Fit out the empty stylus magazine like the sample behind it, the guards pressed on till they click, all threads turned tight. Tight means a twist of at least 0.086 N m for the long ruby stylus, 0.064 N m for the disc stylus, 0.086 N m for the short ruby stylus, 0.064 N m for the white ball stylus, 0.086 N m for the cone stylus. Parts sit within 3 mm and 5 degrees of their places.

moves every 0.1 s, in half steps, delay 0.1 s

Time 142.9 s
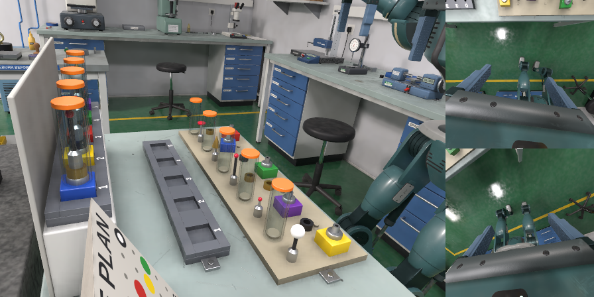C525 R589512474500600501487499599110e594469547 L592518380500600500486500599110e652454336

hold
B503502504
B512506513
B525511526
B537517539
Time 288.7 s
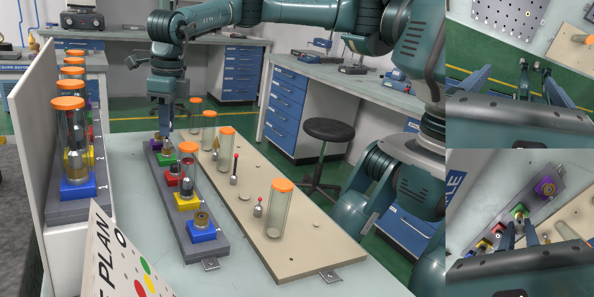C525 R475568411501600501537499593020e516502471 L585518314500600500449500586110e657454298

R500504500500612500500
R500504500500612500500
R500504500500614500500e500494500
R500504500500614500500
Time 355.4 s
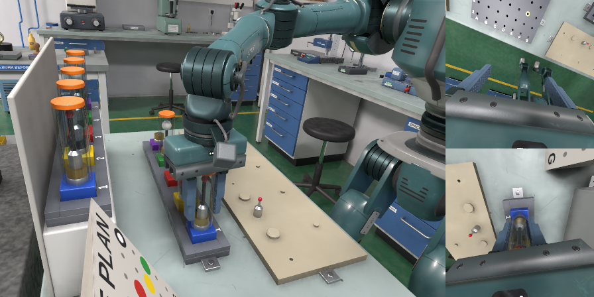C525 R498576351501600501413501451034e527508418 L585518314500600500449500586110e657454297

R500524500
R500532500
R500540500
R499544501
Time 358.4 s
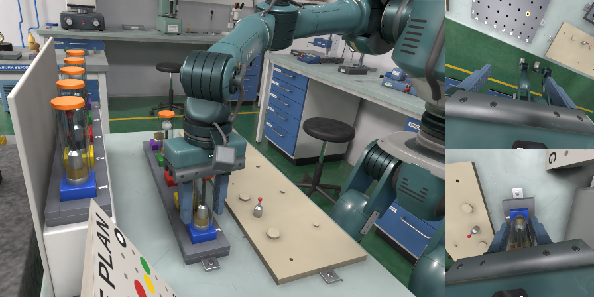C525 R498577351501600501413501451046e527508418 L585518314500600500449500586110e657454297

R500476500
R500448500
R499418501
R500406500
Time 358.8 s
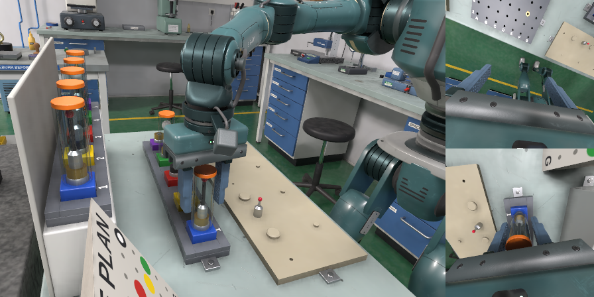C525 R498568352501600501413501451046e526503420 L585518314500600500449500586110e657454297

R500400500500498500500
R503410503500492500490
R508434506500474500500
R515464510500454500500
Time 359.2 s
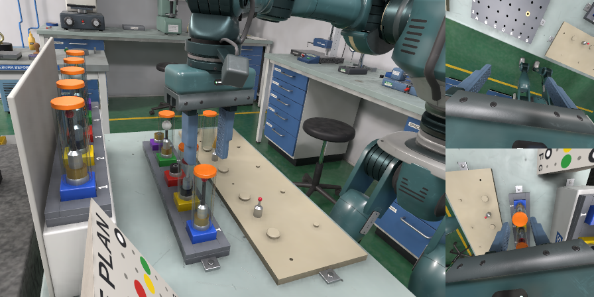C525 R499549352500600500417501443036e525494422 L585518314500600500449500586110e657454297

R522496514500428500500
R528518520500410500500
R534530523500398500500
R534534523500394500500
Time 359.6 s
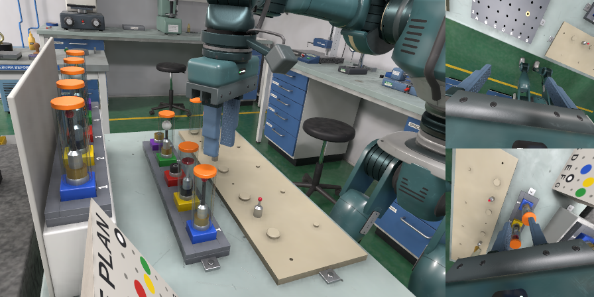C525 R504551356500600501466501406036e522494428 L585518314500600500449500586110e657454297

R534536523500396500500
R534542523500396500500
R534544523500394500500
R534546523501394499500
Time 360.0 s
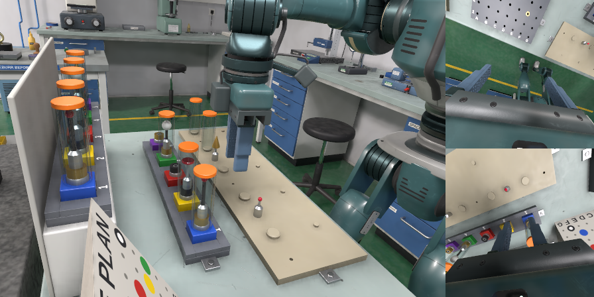C525 R512560361500600501542501409036e519499434 L585518314500600500449500586110e657454297

R532546522500396500500e493512518
R534546523500394500500e494514523
R534546523500394500500e496522518
R532544522500398500500e497522514
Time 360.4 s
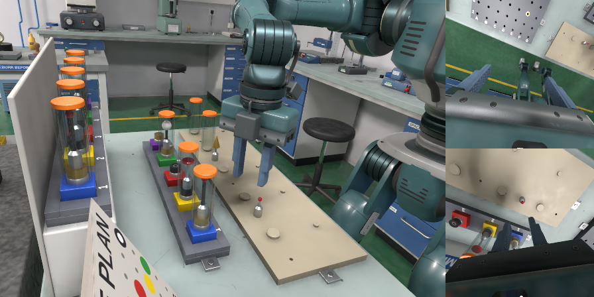C525 R519569366500600502593501464036e518502439 L585517314500600500449500586110e657454297

R528536517499414499500e497514514
R522530514501436499500
R511516509501464499500
hold
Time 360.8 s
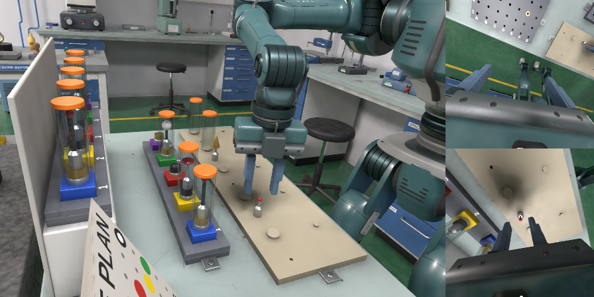C525 R523576369500600502599499512036e518505440 L585518314500600500449500586110e657454297

hold
hold
R500522500
R501544499
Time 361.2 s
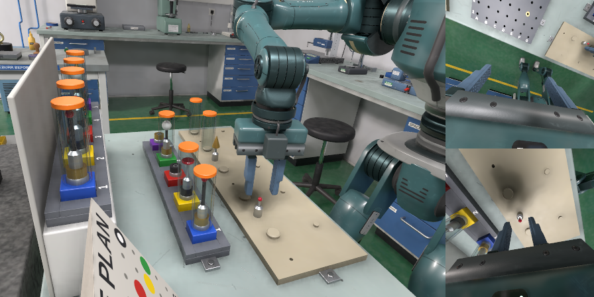C525 R523577369501600502599499512036e518506441 L585517314500600500449500586110e657454297

R501554499
R500546500499500501475
R500530500
R500514500500500500500
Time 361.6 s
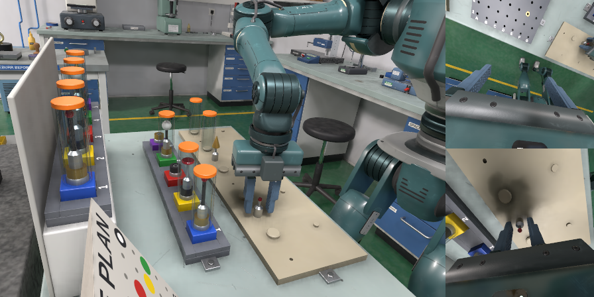C525 R523587369500600501599500512022e519511440 L585518314500600500449500586110e657454297

hold
hold
R499478501500498500500
R494456503500492500500
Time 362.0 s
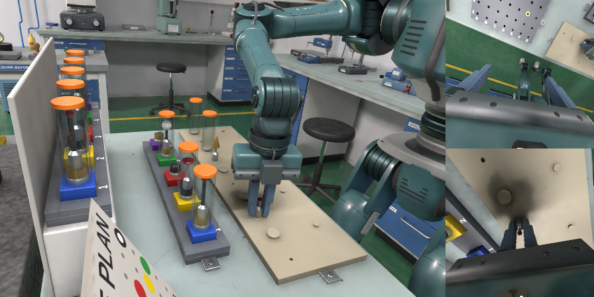C525 R523586369500600502599499513015e519510440 L585518314500600500449500586110e657454297

R483446508500472500500
R469454517500450500500
R453470526500426500500
R442482532500408500500
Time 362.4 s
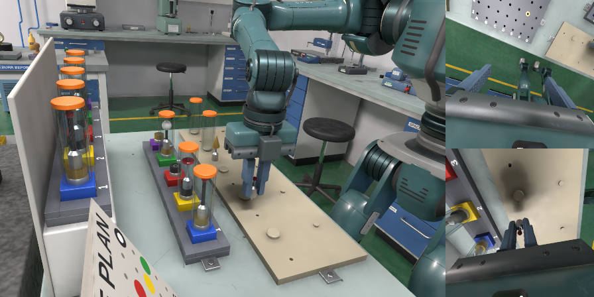C525 R517576372500600502589499546015e517505444 L585518314500600500449500586110e657454297

R439490535500400500500
R439490535500400500500
R437490533500398500500
R436490534500398500500
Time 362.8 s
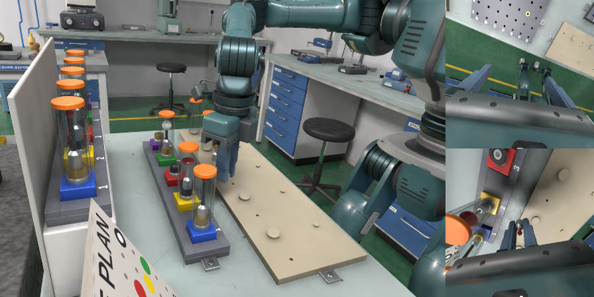C525 R504574379500600501536499593015e516504451 L585518314500600500449500586110e657454297

R437492536500398500500
R439490535500398500500
R440492533500400500500
R439492532500402500500
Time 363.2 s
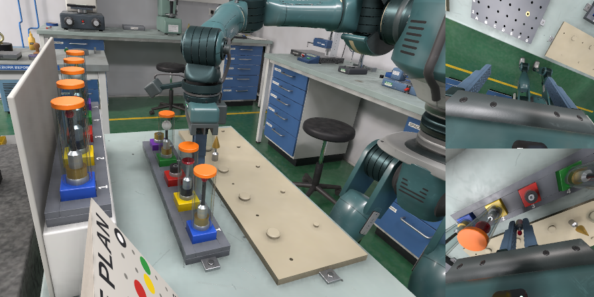C525 R491572387501600501464499593015e516504455 L585518314500600500449500586110e657454297

R449496528500416500500
R462498521500436500500
R480500511501464501500
hold
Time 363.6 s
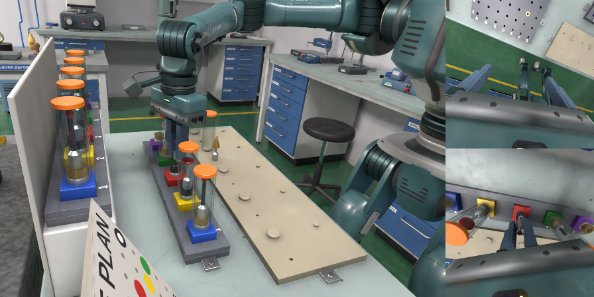C525 R483571391501600501426500567015e516504456 L585518314500600500449500586110e657454297

hold
hold
R500506500
R501510499
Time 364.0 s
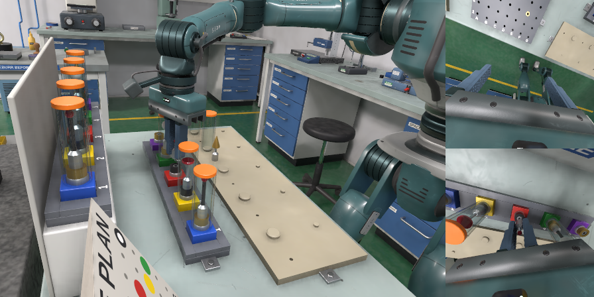C525 R483572391500600502425499566015e516504456 L585518314500600500449500586110e657454297

R501514499
R500512500
R501514501499500499500e500500500
R500512500
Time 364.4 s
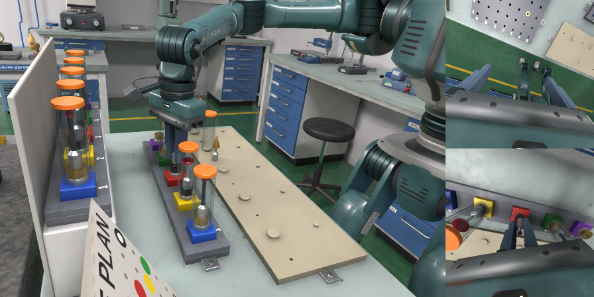C525 R483575391501600501425500566015e516505456 L585517314500600500449500586110e657454297

hold
R500502500
hold
hold
R500502500500544500500
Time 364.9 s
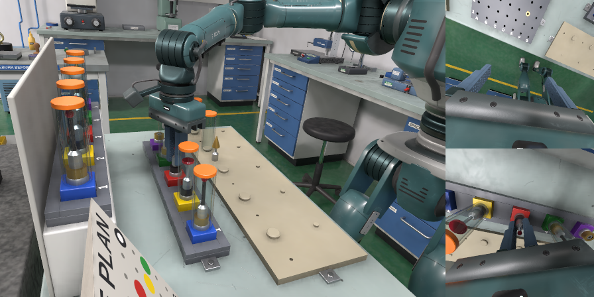C525 R483575391501600501425500566015e516505456 L585518314500600500449500586110e657454297

R500502500500590500500
R501502501500612500500
R501502501500612500500
R500502500501612499500
